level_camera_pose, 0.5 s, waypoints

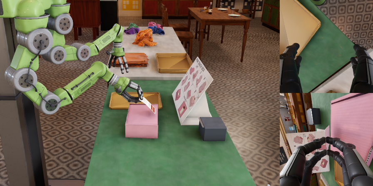R 6 632 1441, 82 57 -4, -57 82 3, 0, tips 18 -6 145, 18 5 146, -18 7 145, -18 -4 146. L -140 638 1937, 0 100 0, -64 0 77, 126, tips 19 74 147, 18 -74 147, -18 -74 147, -18 74 146. Base. Camera 797, 0 39 92, 100 -1 0
R502658610582557496443582503000t500500500i500500500m500500500r500500500 L465659734500600500436500577126t500500500i500500500m500500500r500500500 B500500500

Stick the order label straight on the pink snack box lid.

R501659610t500514493i500480489m500481490r500520489 L483659704501600498460503591126
